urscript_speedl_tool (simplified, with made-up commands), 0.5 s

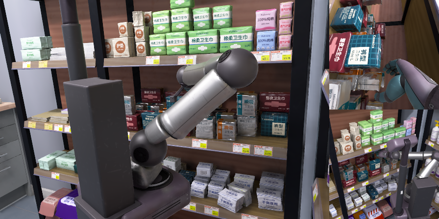R 136 243 1196, 60 62 50, -47 -23 85, 70, tips 15 4 125, 21 89 125, 4 89 126, -12 90 122, -27 88 110. Base. Camera 1330, -2 25 97, 100 7 0

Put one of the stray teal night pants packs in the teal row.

speedl(in_tool([0.070, 0.023, -0.082, 0.41, 0.18, 0.99]), a=5)
rq_move(70)
set_thumb([0.000, 0.000, 0.000])
set_index([0.000, 0.000, 0.000])
set_middle([0.000, 0.000, 0.000])
set_ring([0.000, 0.000, 0.000])
set_little([0.000, 0.000, 0.000])
set_base([0.000, 0.000, 0.000])
